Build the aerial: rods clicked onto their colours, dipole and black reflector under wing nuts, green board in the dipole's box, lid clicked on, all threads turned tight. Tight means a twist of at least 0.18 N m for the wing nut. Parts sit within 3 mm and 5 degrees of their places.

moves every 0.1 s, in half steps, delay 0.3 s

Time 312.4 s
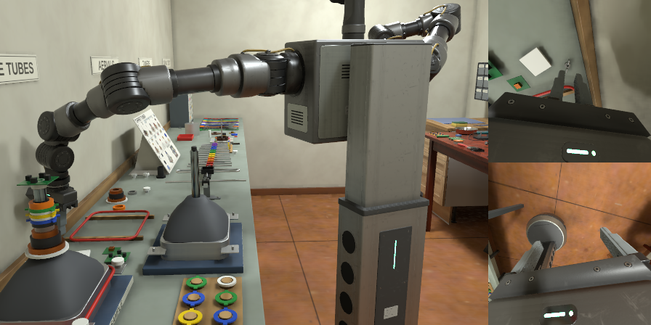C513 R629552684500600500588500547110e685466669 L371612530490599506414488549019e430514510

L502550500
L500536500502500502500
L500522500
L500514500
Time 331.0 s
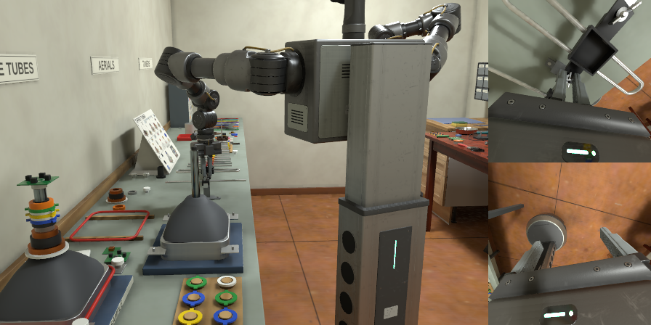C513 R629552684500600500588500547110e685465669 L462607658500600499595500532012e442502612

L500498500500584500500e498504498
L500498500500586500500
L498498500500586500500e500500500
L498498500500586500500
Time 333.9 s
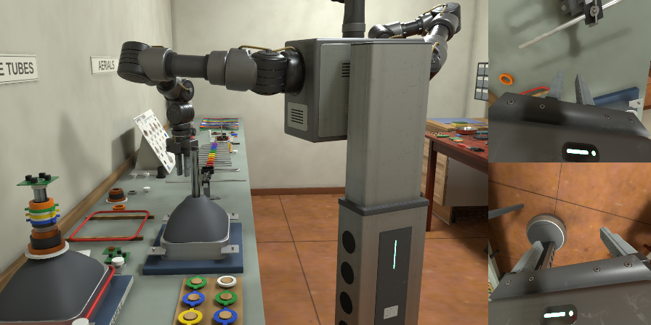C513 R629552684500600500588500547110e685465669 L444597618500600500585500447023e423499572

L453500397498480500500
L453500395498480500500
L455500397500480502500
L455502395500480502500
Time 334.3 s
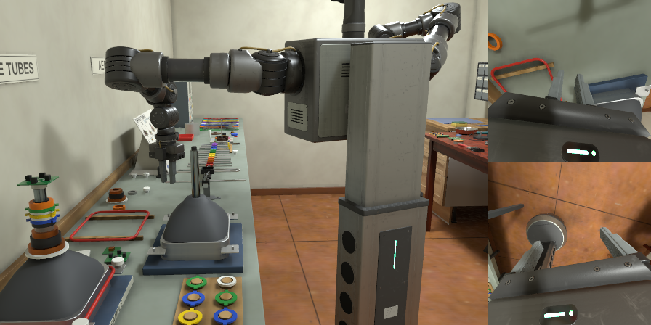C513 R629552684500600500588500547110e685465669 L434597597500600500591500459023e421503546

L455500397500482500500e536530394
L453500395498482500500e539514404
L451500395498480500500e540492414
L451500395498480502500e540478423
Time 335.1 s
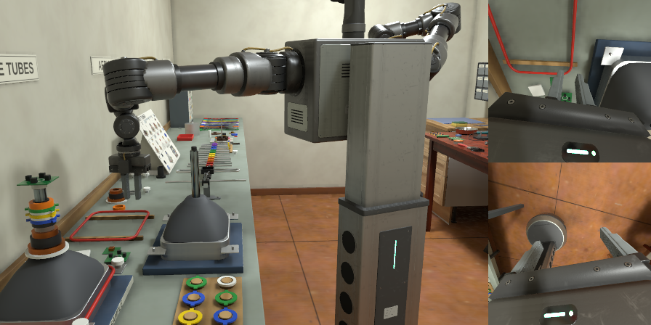C513 R629552684500600500588500547110e685465669 L415597555500600500599500485023e434510503

L470554436500482500500
L483558463500486500500
L493548489500492502500
L500532498
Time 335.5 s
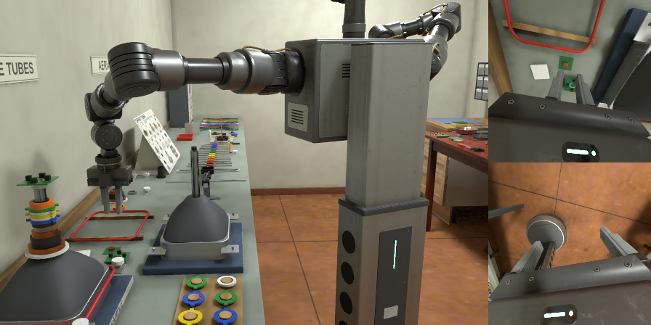C513 R629552684500600500588500547110e685465669 L407602535500600500600500498023e440503494

L502516500
L502508500
hold
hold
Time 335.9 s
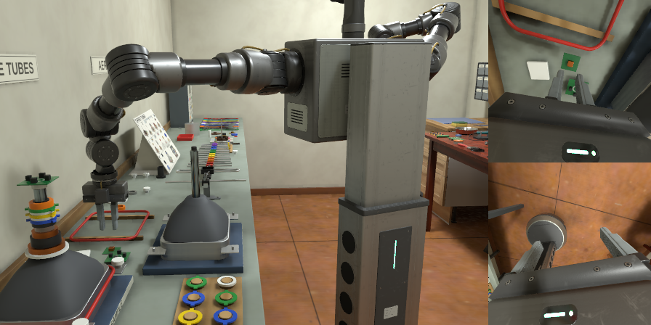C513 R629552684500600500588500547110e685465669 L405611533500600500600500503023e438505496

hold
hold
L502512502
L501528504
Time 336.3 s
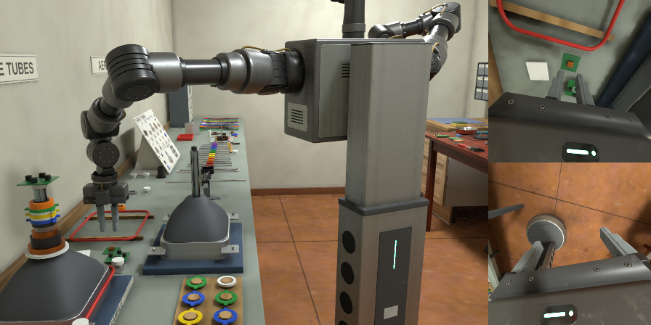C513 R629552684500600500588500547110e685465669 L405612533500600500600500503023e438505496

L499548504500502498500
L500558502500504498500
L500550500
L500534500
L500520500
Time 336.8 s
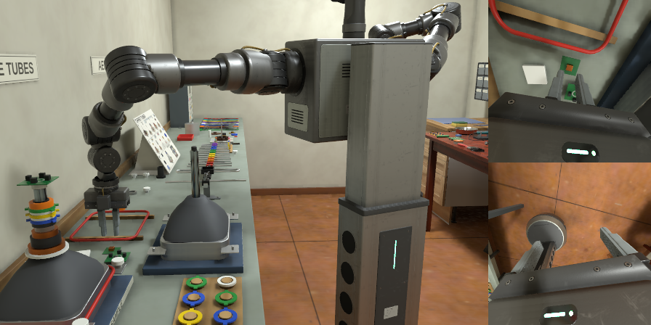C513 R629552684500600500588500547110e685465669 L406617533500600500600500503023e436506499

L500514500
hold
hold
hold
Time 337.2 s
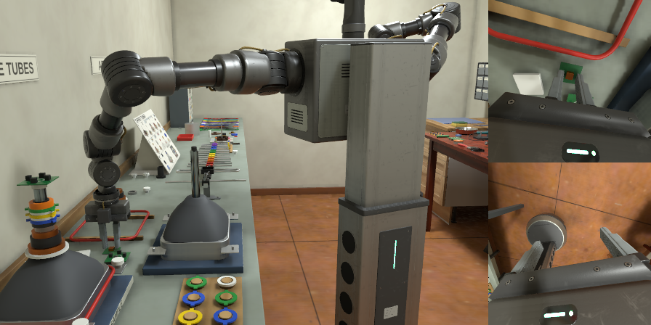C513 R629552684500600500588500547110e685465669 L406625533501600500600499502023e433508504

L502500500500500500477
hold
hold
hold
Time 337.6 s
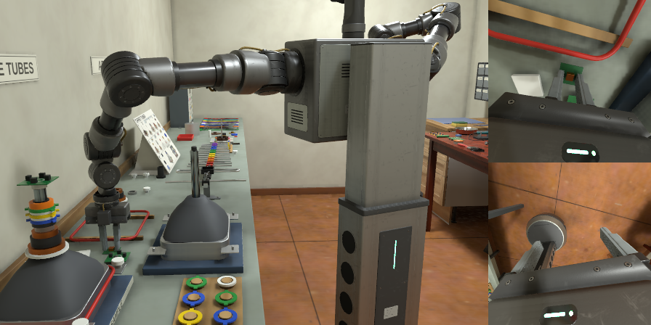C513 R629552684500600500588500547110e685465669 L405626533501600500600499502023e433508505

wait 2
L500486500
L500462500e518496472
L502432502
L503406508
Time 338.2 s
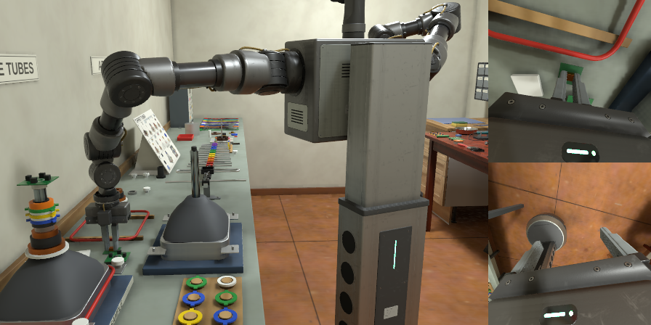C513 R629552684500600500588500547110e685465669 L406626533501600500600499502013e433508505

L510396519
L517398541
L526420564e497496504
L533446585e480498530
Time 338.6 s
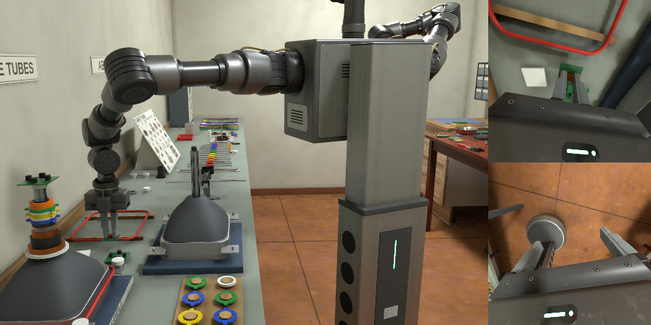C513 R629552684500600500588500547110e685465669 L406614534500600500600500502013e437506498

L539470602500500500500e467502550
L544490607e459508563
L544498609
L544498611
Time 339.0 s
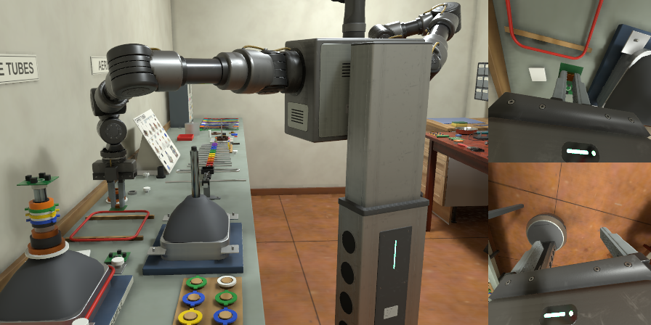C513 R629552684500600500588500547110e685465669 L410597545500600500600500502013e437503497

L544502609
L544502609
L544500607
L544500609
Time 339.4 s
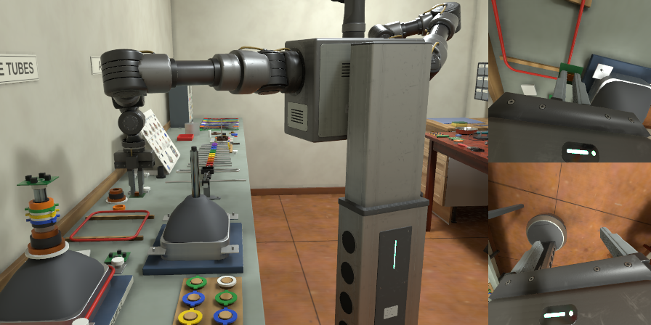C513 R629552684500600500588500547110e685465669 L419596567500600500600500502013e429506512

L544500607
L544500609e483504615
L544500609e490486620
Re500502500 L542498608e498474621
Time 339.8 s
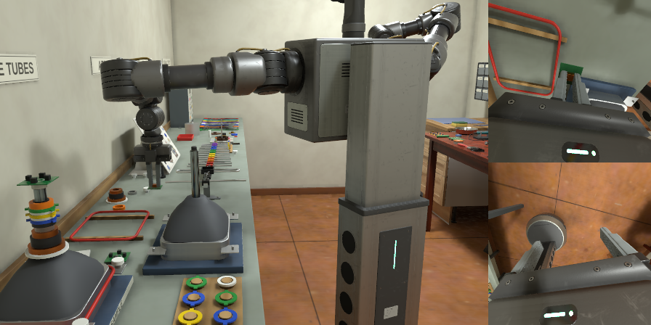C513 R629552684500600500588500547110e685465669 L427596586500600500600500502013e423511532

L546498607e508468622
L544500607e516464623
L542500606e524466620
L542500606e529478613
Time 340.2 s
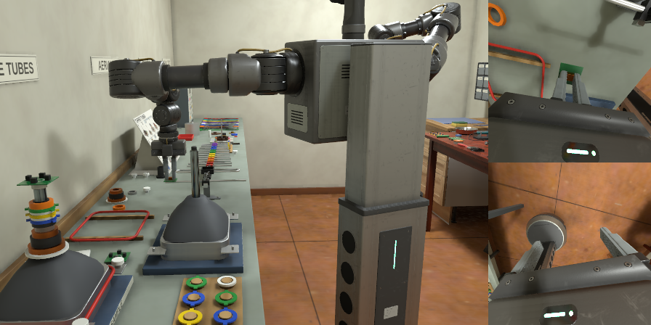C513 R629552684500600500588500547110e685465668 L437596611500600500600500502013e420510556

L544498609
L544500607
L542500606
L542500606
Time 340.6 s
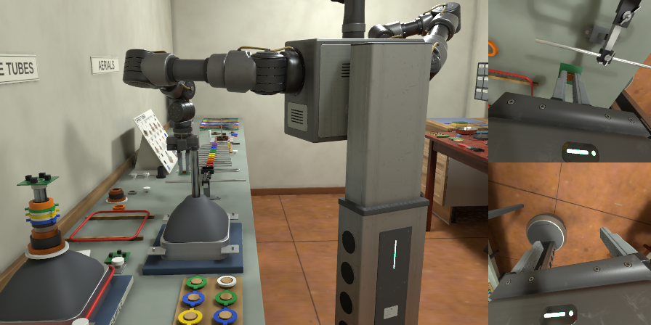C513 R629552684500600500588500547110e685465669 L446596633500600500600500502013e425503581

L541500598
L537500586502500500500
L529500570
L523500555
